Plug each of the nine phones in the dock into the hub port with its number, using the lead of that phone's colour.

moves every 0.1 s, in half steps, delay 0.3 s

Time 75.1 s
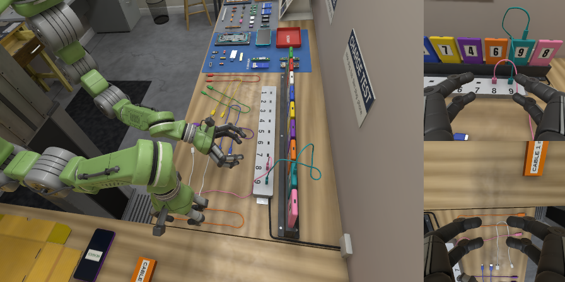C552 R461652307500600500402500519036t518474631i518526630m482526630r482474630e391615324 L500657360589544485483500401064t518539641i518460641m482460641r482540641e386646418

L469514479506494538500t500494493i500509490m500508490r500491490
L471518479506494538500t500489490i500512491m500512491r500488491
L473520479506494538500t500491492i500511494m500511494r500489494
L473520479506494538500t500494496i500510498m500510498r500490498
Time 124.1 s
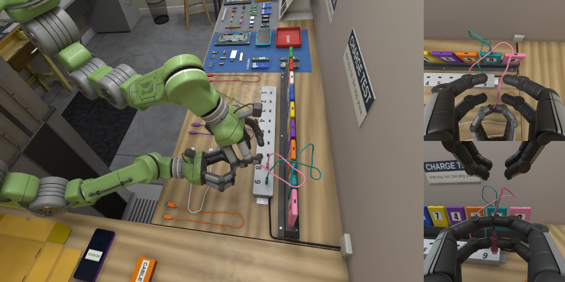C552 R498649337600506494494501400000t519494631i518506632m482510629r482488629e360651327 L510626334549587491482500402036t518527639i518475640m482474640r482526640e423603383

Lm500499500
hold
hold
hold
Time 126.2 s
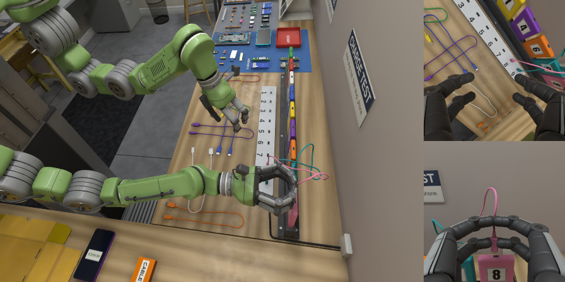C552 R533637313598498483483500402000t519494631i518506632m482510629r482488629e394643325 L495637373524597497567481428063t518539641i518460641m482460642r482540642e417612402

R498500500 L454540554501458520500
L468528537501470514500
L483516521500482508500
hold
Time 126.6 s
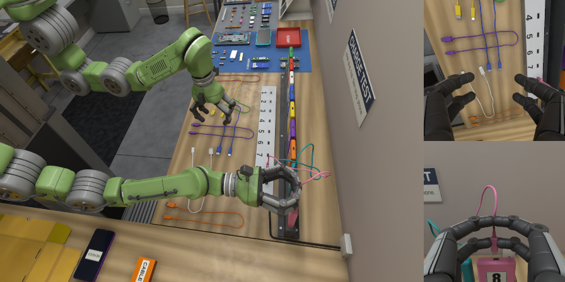C552 R534638312598497482482500402000t519494631i518506632m482510629r482488629e395643325 L483647388507600499594493468063t518539641i518460641m482460642r482540642e410614410

L496500500502500502500
hold
hold
R498498500
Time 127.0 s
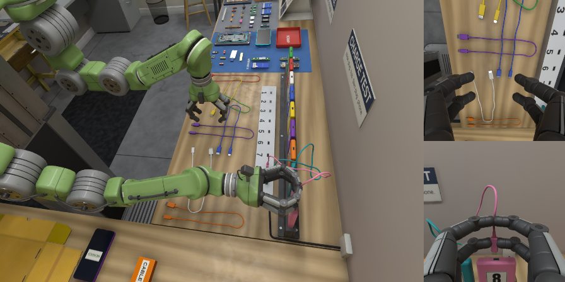C552 R535638312598498482482500402000t519494631i518506632m482510629r482488629e395643325 L478651393501600499598499482063t518539641i518460641m482460642r482540642e408615412

hold
hold
L496498500
hold
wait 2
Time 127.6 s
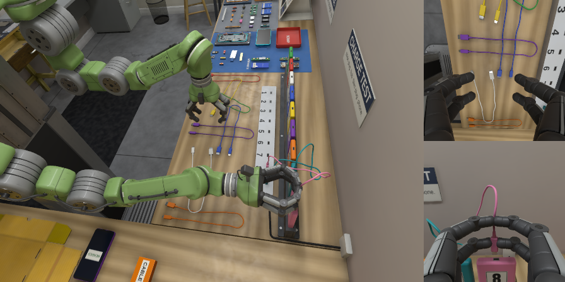C552 R535638312598498482482500402000t519494631i518506632m482510629r482488629e396643325 L478651393500600500598500481063t518539641i518460641m482460642r482540642e408614412

R496500500500496498500
R496502498500494498500 L498500500
R496502498500494498500
R498502500498492498500
R498502500498492496500
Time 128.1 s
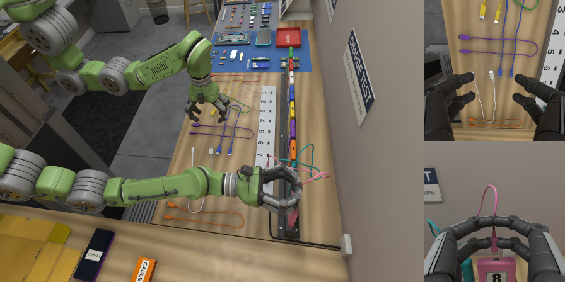C552 R534638313598497483483500401000t519494631i518506632m482510629r482488629e395643325 L478651393500600500598500481063t518539641i518460641m482460642r482540642e408614412

R496502498500492496500
R496500498500492498500
R496500500500492498500
R496500500500494498500
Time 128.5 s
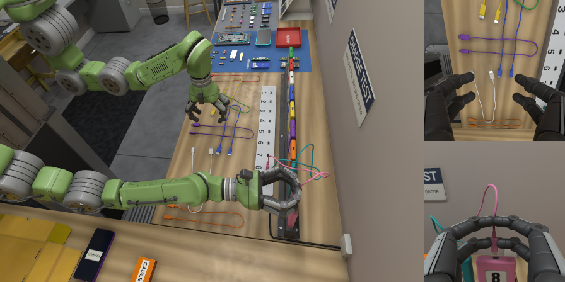C552 R534639312599495488488500401000t519494631i518506632m482510629r482488629e395642323 L478651393500600500598500481063t518539641i518460641m482460642r482540642e408615412

R496502500500494496500
R496502498500492496500
R496502498500492498500
R496500500498494498500
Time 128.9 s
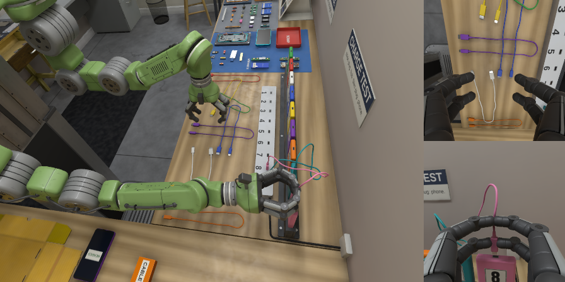C552 R534639312600494493493500400000t519494631i518506632m482510629r482488629e394638322 L478651393500600500598500481063t518539641i518460641m482460642r482540642e408615412

R496500502498494498500
R500502500
R502504498
R502504500
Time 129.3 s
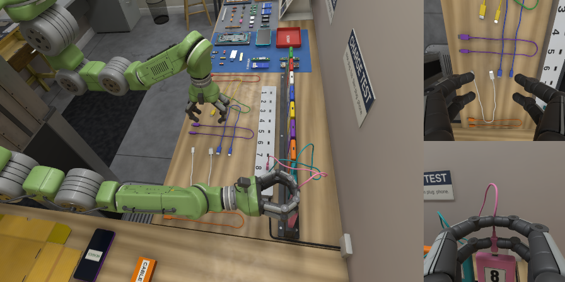C552 R534640312600492498498499400000t519494631i518506632m482510629r482488629e395635321 L478651393500600500598500481063t518539641i518460641m482460642r482540642e408615412

R502502500
R502504500
R500504500
R498508500
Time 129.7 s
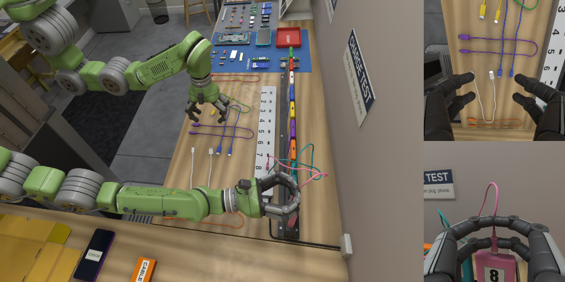C552 R534641312600491500500499400000t519494631i518506632m482510629r482488629e395635321 L478651393500600500598500481063t518539641i518460641m482460642r482540642e408615412

R498514500
R498518500
R496524500
R496526498
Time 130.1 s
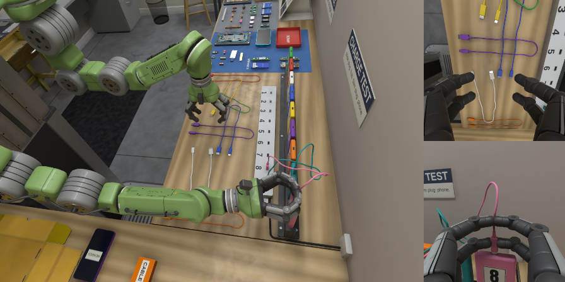C552 R535642312600491500500499400000t519494631i518506632m482510628r482488629e396636321 L478651393500600500598500481063t518539641i518460641m482460642r482540642e408615412

R496530498
hold
hold
hold
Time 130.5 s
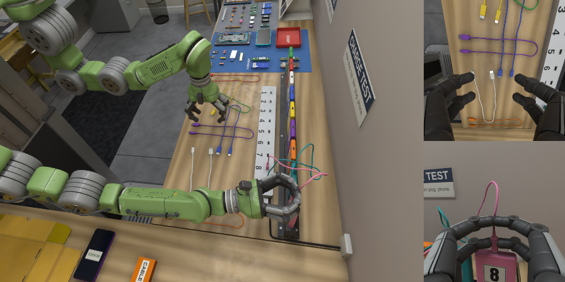C552 R535643312600490500500499400000t519494631i518506632m482510628r482489629e397637321 L478651393500600500598500481063t518539641i518460641m482460642r482540642e408615412

hold
R496514500t499520481i500470470m500473479r500529477 Lt500496496i500506493m500506493r500495493
R496506500t499507491i500485485m500486491r500516489 Lt500489490i500511490m500511489r500489489
R498502498t499491498i500507496m500504500r500497499 Lt500489491i500511491m500511491r500489491
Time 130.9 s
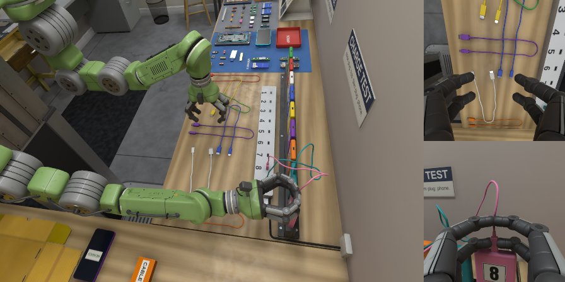C552 R535643312600490500500499400000t519494631i518506632m482510628r482489629e397638321 L478651393500600500598500481063t518539641i518460641m482460642r482540642e408615412

R498500498t499496499i500504499m500500502r500501501 Li500510495m500510495r500490495
R496498500t500492501i500511500m500505502r500496501 Li500508498m500509498r500491498
R494494500t500489501i500513502m500511502r500491501 Lt500498499m500506499r500494499
R480490503t500485501i500516501m500518501r500483500 Lt500497499i500504500m500504500r500495500
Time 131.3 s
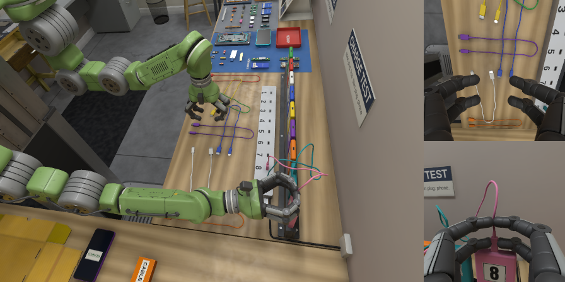C552 R535643312600491500500499400001t518490629i518507628m482512628r482487629e396637321 L478652393500600500598500481041t518528632i518471632m482471632r482529632e408615412

R466488505t500484502i500517501m500518500r500482500 Lt500493500i500503500
R452488510500500502500t500485506i500518508m500517507r500483507 Lt500497499i500502499m500502499r500498499
R448488512500502506500t500486510i500515510m500512510r500488510 Lt500496499i500505498m500505498r500495498
R450492510503506516500i500509508 Lt500498500i500501500m500501500r500500501
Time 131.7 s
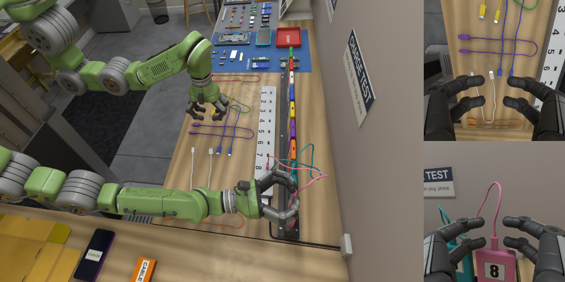C552 R533643312600492500500499400025t518479630i518520631m482522631r482479631e395637321 L478652393500600500598500481032t518526630i518478630m482478630r482522630e408615412

R456492508505510524500t500496504 Lt500499500i500503500m500503500r500497500
R466490505503512524500 Lt500500501i500498501m500498501r500502501
R476492503503510520500r500500501
R482496503503508518500e488470507
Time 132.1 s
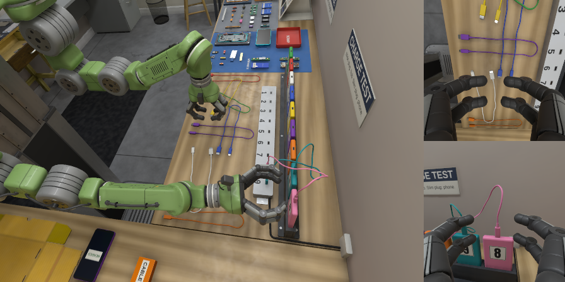C552 R524642314600498498498500400063t518460640i518539640m482540640r482460640e385631323 L478651393500600500598500481023t518521630i518482629m482482629r482518630e408614412

R480498507503506522500
R473498513503506530500
R465494514503508534500 L494498496500504500500
R462498508506512536500 L479504483498516500500
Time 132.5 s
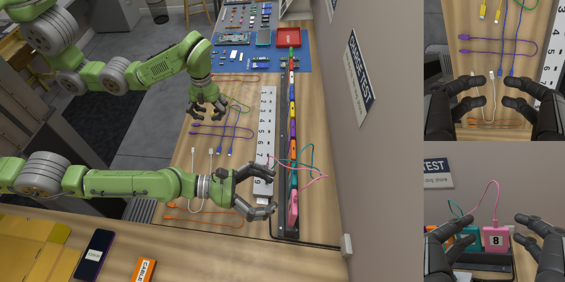C552 R517642314598515490489502401064t518460641i518540641m482540641r482460641e380618324 L478652393500600500598500481024t518521631i518480630m482480630r482520631e408615412

R460498506508514536500 L469510467498530502500
R458500504515516533500 L460516456498546502500
R456504500523520531500t500503497i500496495m500496495r500504495 L456518452498558502500
R454506496531524531500t500508492i500490490m500490490r500509489e512504501 L454518450496570502500e476518491
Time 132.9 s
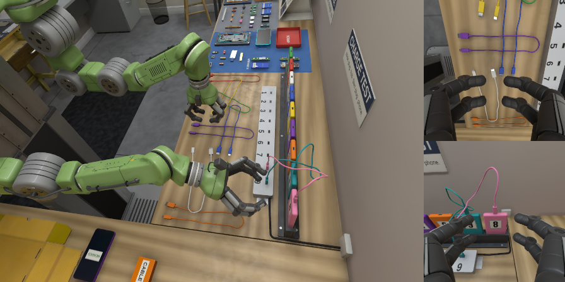C552 R510642316591539484482501402064t518460641i518540641m482540641r482460641e376621325 L476652390500600500596500474025t518521631i518480630m482480630r482520631e407615412

R450506496537530530500t500512491i500488491m500488491r500511491 L454516450496578502500e480520491
R450506494543536528500t500509493r500509494 L454518452496582500500e480518491
R450504492545542526500i500498498m500498498r500503498e514486497 L456514452496582500500e480512491
R448510492545546526500t500502499i500498499m500498499r500503499 L454518452494580502500e484514491
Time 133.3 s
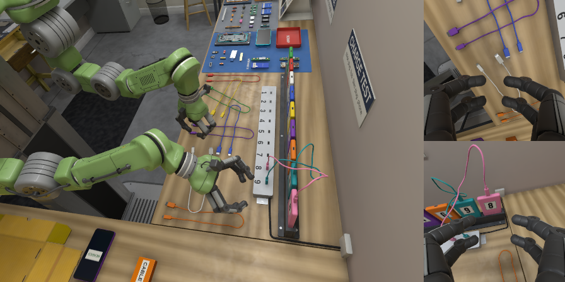C552 R500644316577561481467513407050t518466636i518532634m482532634r482467634e376621326 L467656380498600499575501434025t518521631i518480630m482480630r482520631e401617410

R450508492541548526500t500498504i500492497m500492497r500507497e514492497 L454518452494578502500e486514491
R450508492539550528500t500493504i500498500m500498500r500501500 L456518452494572500500
R450510492537552530500t500502499i500501501m500501501 L458518454496560500500
R450508492533554531500i500503501m500503501 L462512460496546502500
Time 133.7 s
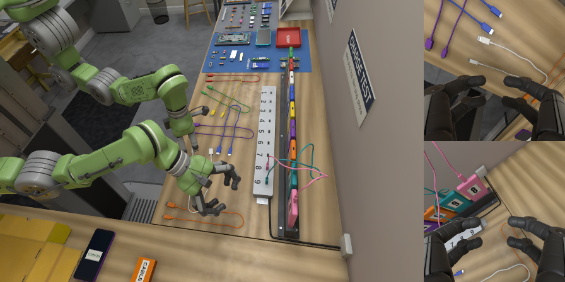C552 R489645315558580484437531429038t518473631i518527631m482527630r482473630e379619325 L458660369496600497525498403025t518521631i518480630m482480630r482520631e397620408

R450508492529554531500 L471510469496532502500
R450508492527556531500t500501499 L483504485498516500500
R450510492523556531500 L494500496
R450510492519550531500
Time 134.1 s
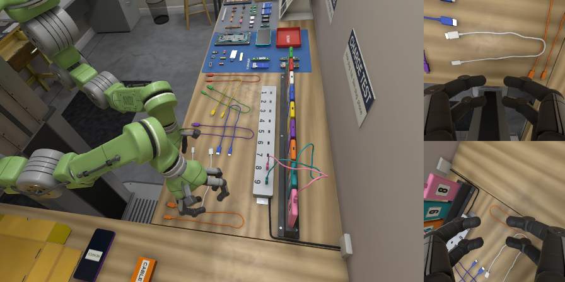C552 R480648314538592488414531460037t518473632i518525631m482525631r482474630e383616324 L450663361494600497487496401025t518521631i518480630m482480630r482520631e394622406

R454508492515542529500
R466506493511532524500
R476506495507522518500
R486502497504512510500
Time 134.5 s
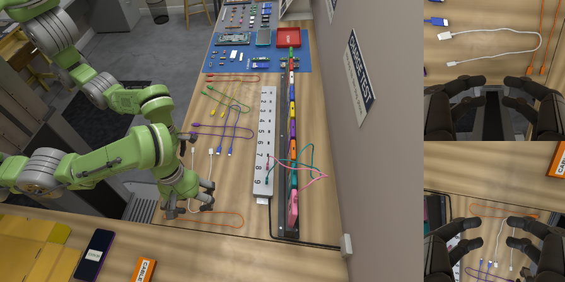C552 R467650313511599496401511504036t518474631i518526630m482526630r482474630e387613322 L448664358494600497480496402025t518521631i518480630m482480630r482520631e393622406

hold
hold
R498500502
B500504500
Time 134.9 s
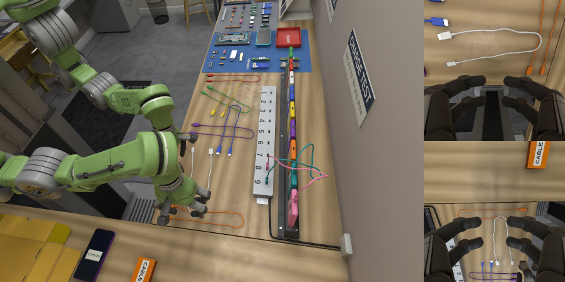C552 R463651312500600501402500518036t518474631i518526630m482526630r482474630e389611321 L448664358494600497480495402025t518521631i518480630m482480630r482520631e393622406

B500514500
B500526500
B500539500
B500549500
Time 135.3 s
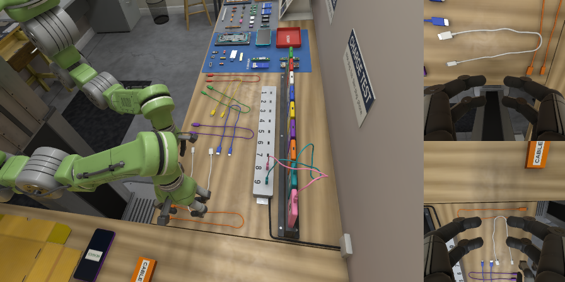C552 R463651313500600501402500518036t518474631i518526630m482526630r482474630e389611321 L449664359494600497480496402025t518521631i518480630m482480630r482520631e393622406

B499556500
R498498504498500500500 B499561500
B499563500
B500562500
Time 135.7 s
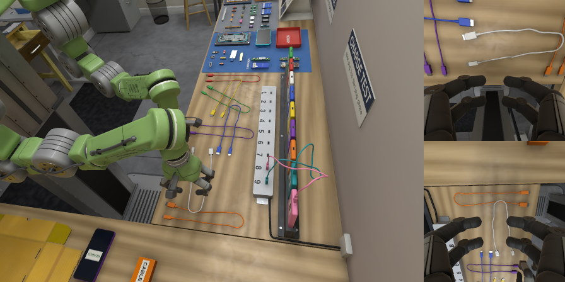C552 R466651330500600501402500518036t518474631i518526630m482526630r482474630e392611336 L452664376494600497480496402025t518521631i518480630m482480630r482520631e396622421

B500558500
B500552500
B499543500
L496500496500500500500 B499533500
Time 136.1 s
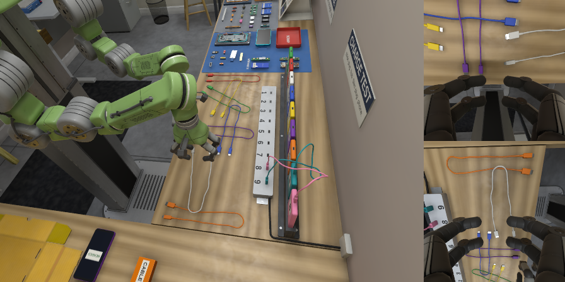C552 R470651353500600500402500518036t518474631i518526630m482526630r482474630e396611362 L455664400494600497480495402025t518521631i518480630m482480630r482520631e400622447

B500521500
L496498492 B500509500
hold
hold
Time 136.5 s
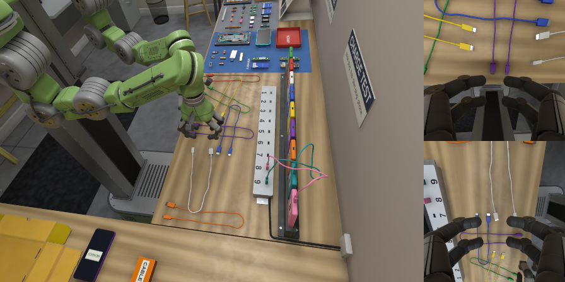C552 R473651373500600499402500518036t518474631i518526630m482526630r482474630e399611381 L459664419494600496480495402025t518521631i518480630m482480630r482520631e403622466

hold
hold
hold
hold
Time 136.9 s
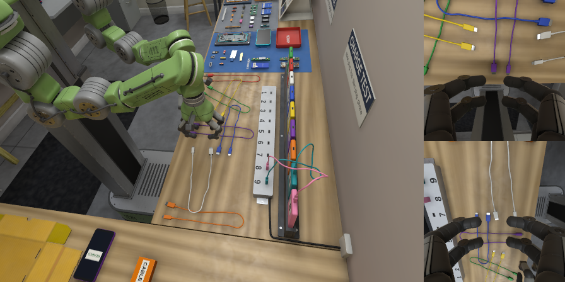C552 R473652373500600500402500518036t518474631i518526630m482526630r482474630e400611383 L459664420494600497480495402025t518521631i518480630m482480630r482520631e404622468

hold
hold
hold
L502520498
